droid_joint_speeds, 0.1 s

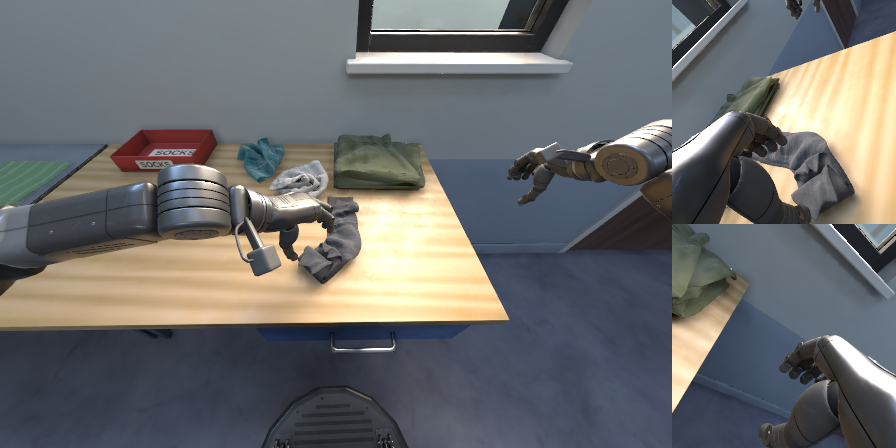R joints 74 77 -53 101 61 -63 35, 562 -459 923, 17 -3 -98, 97 -17 18, 63, tips 15 8 124, 21 86 125, 4 86 125, -12 86 122, -28 88 110. L joints 94 46 -78 131 64 -61 41, 423 32 916, 11 -13 -98, -63 75 -17, 73, tips 15 -2 124, 21 -90 125, 4 -91 125, -13 -91 122, -27 -93 108. Torso joints 186. Base. Head -2 39. Camera 157 -4 1266, 66 -3 -75, -4 -100 0

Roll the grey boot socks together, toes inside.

[0.00, 0.00, 0.00, 0.00, 0.00, 0.00, 0.00, 0.34, 0.000, 0.000, 0.000, 0.000, 0.000, 0.000, 0.000, 0.000, 0.000, 0.000, 0.000, 0.000, 0.000, 0.000, 0.000, -0.23, 0.15, -0.01, 0.21, -0.46, 0.16, 0.22, 0.32, 0.000, -0.050, 0.000, 0.000, 0.064, 0.000, 0.000, 0.050, 0.000, 0.000, 0.064, 0.001, 0.000, 0.062, 0.009, 0.000, 0.000, 0.000, 0.00, 0.00, 0.00]
